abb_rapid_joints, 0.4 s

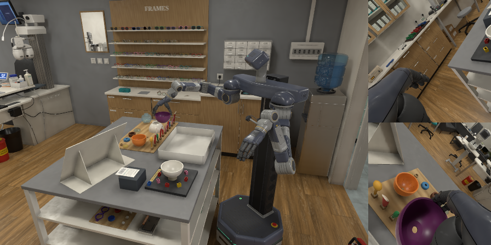R joints 85 92 -78 91 71 -72 38, 484 -500 1059, -1 0 -100, 87 -49 -1, 96, tips 14 -16 121, 21 110 121, 4 109 124, -13 104 122, -28 103 103. L joints 52 41 -33 135 28 -114 19, 416 288 1064, 22 3 -98, -96 -17 -22, 96, tips 15 12 123, 21 -106 124, 4 -106 125, -13 -107 122, -28 -104 102. Torso joints 579. Base. Camera 1243 1047 1688, -48 -79 -38, -85 53 -2
T_ROB_R: MoveAbsJ [84.9,92.5,-78.4,91.2,70.6,-72.0,37.7], vmax, fine, tool0;
T_ROB_R: g_MoveTo 96.0;
T_ROB_R: Set_thumb [14.4,-15.6,121.0];
T_ROB_R: Set_index [21.5,109.9,121.4];
T_ROB_R: Set_middle [4.0,109.4,124.3];
T_ROB_R: Set_ring [-12.6,103.9,122.1];
T_ROB_R: Set_little [-27.7,103.2,102.9];
T_ROB_L: MoveAbsJ [51.9,40.8,-32.7,134.6,28.1,-113.6,18.8], vmax, fine, tool0;
T_ROB_L: g_MoveTo 96.0;
T_ROB_L: Set_thumb [15.0,12.0,123.1];
T_ROB_L: Set_index [21.1,-105.7,124.2];
T_ROB_L: Set_middle [4.0,-106.2,125.3];
T_ROB_L: Set_ring [-12.5,-106.9,121.5];
T_ROB_L: Set_little [-28.2,-104.4,102.2];
Set_torso [579.0];
Set_base [0.0,0.0,0.0];

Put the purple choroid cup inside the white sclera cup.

T_ROB_R: MoveAbsJ [73.2,96.0,-79.4,94.9,68.8,-76.1,51.1], vmax, fine, tool0;
T_ROB_R: g_MoveTo 95.2;
T_ROB_R: Set_thumb [13.2,0.3,124.1];
T_ROB_R: Set_index [20.2,100.1,124.8];
T_ROB_R: Set_middle [4.3,98.0,125.9];
T_ROB_R: Set_ring [-12.5,101.9,122.6];
T_ROB_R: Set_little [-27.6,103.3,103.0];
T_ROB_L: MoveAbsJ [51.9,40.7,-32.7,134.6,28.1,-113.6,18.7], vmax, fine, tool0;
Set_base [-0.1,-0.1,0.0];
